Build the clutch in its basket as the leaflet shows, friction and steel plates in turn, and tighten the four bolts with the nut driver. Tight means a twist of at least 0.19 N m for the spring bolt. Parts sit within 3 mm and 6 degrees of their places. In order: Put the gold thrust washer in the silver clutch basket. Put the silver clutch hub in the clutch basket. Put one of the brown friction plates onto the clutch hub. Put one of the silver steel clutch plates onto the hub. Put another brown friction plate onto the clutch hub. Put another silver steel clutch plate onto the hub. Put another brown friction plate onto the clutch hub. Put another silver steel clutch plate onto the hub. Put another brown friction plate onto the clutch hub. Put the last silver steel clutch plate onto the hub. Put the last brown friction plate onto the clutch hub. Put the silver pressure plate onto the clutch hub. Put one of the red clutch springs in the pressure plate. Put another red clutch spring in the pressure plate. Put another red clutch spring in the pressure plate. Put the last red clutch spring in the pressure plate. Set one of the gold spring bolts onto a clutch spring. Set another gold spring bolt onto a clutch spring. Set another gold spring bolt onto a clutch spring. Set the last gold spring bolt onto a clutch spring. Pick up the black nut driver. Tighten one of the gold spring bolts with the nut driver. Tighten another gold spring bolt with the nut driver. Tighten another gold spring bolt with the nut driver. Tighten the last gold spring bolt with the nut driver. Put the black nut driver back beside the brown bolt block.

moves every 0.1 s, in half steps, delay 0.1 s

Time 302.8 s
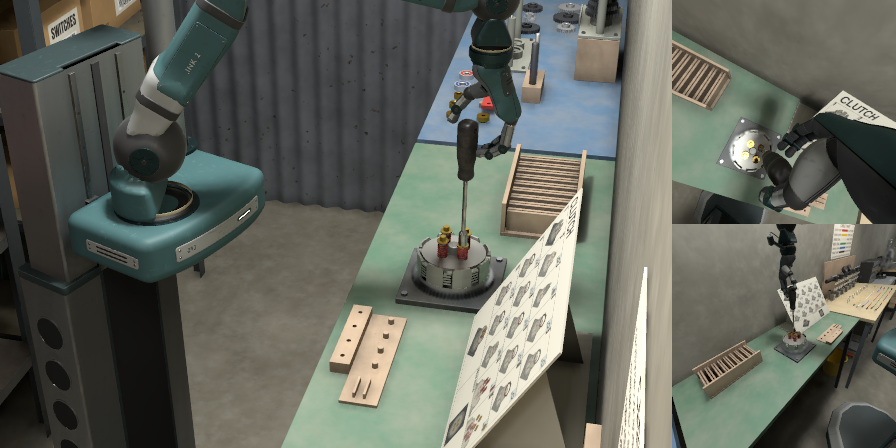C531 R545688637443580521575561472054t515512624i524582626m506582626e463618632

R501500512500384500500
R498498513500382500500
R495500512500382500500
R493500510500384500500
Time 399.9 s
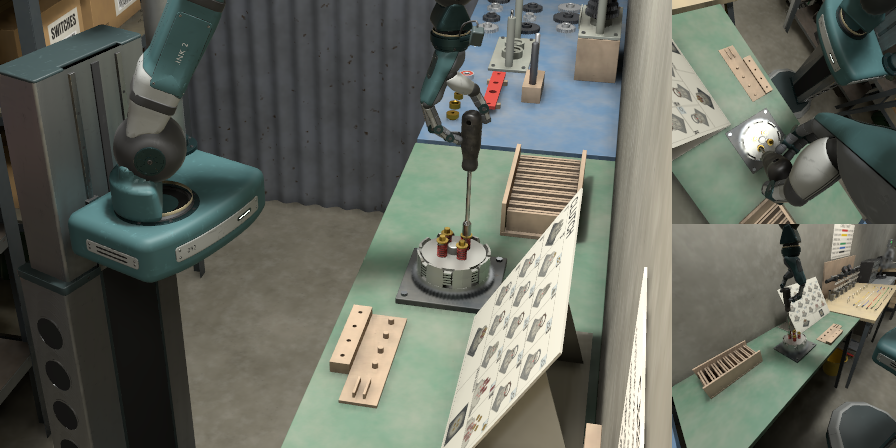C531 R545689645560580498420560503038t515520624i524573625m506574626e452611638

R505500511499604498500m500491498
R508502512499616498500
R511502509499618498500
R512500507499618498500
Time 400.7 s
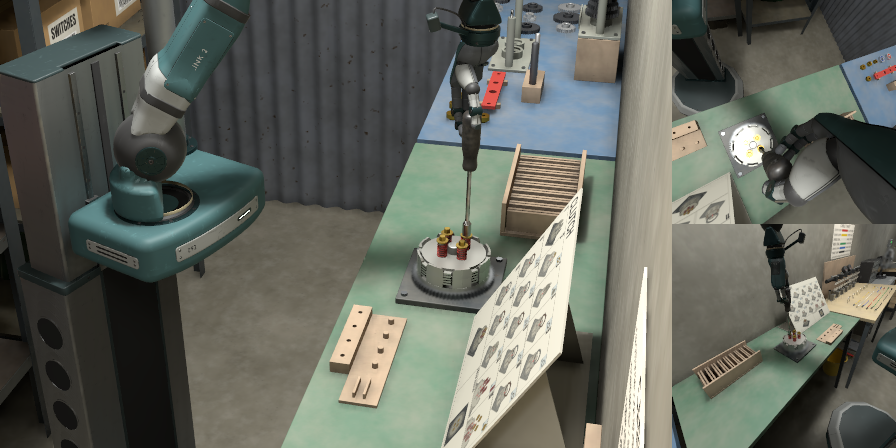C531 R546689646503580440496560580038t515520624i524573625m507574626e463618640

R512502492500620500500
R509500489500618500500
R506500486500616500500
R502500487500618500500
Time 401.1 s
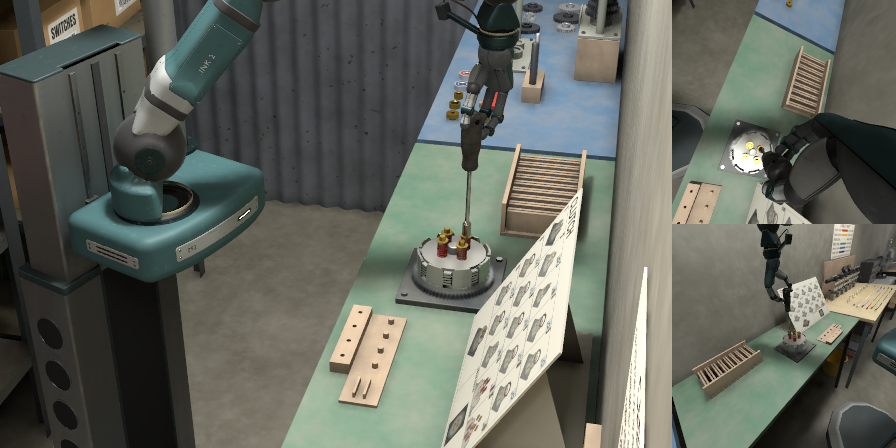C531 R547689646456580458558560555038t515520624i524572625m507574626e468621639

R501500487500618500500
R498500486500618500500
R496500487501618502500
R494500487501618502500
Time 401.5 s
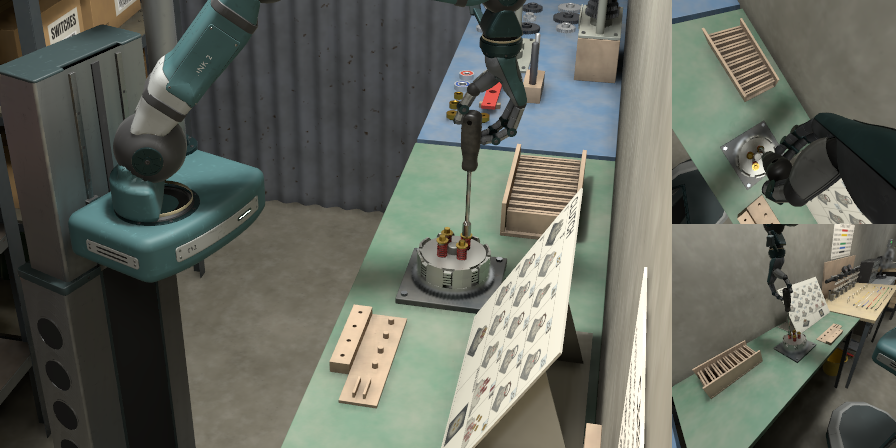C531 R547689645441580506580560493038t515520624i524572625m507574626e467620635

R493502490501618502500
R489500491501616502500
R488500495501618502500t502511498
R487502498501618502500
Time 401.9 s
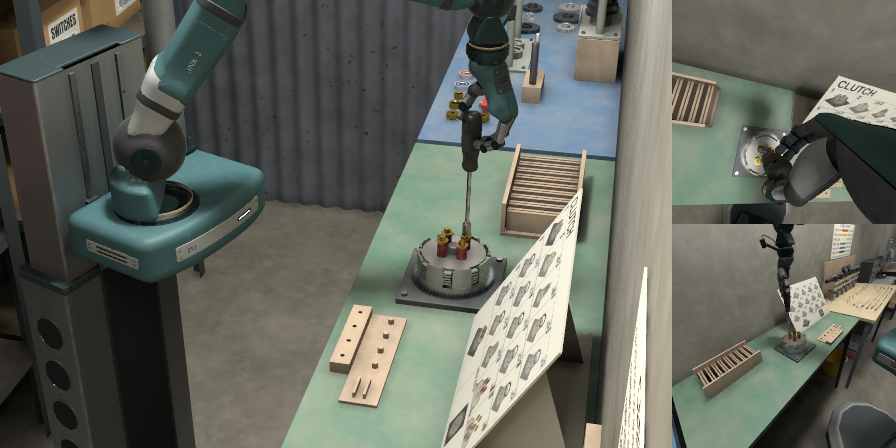C531 R547690644465580549547560435038t515520624i524572625m507574626e461616634

R485500500501618502500
R487500504500618500500
R488500508500616500500
R490500509501616502500
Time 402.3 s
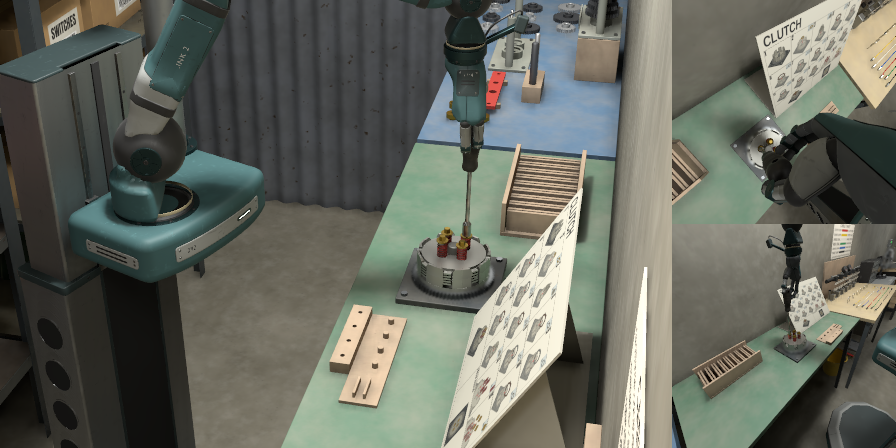C531 R546690644514580559482560422038t516520624i524572625m507573625e453612634

R493500510501618502500
R493500512500618500500
R497500511500594500500
R500500506500546500500
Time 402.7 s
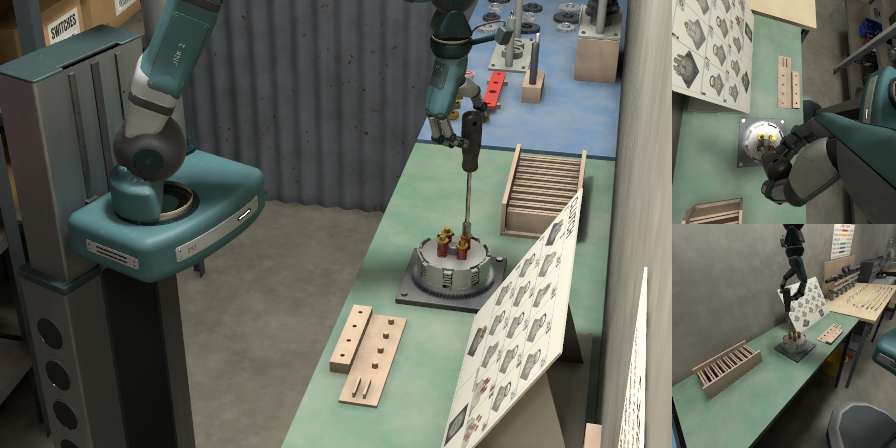C531 R545690645553580528429560462037t516520624i524572625m507573626e450611636

hold
R502500499499502498500
Rt504510499i500497500
hold
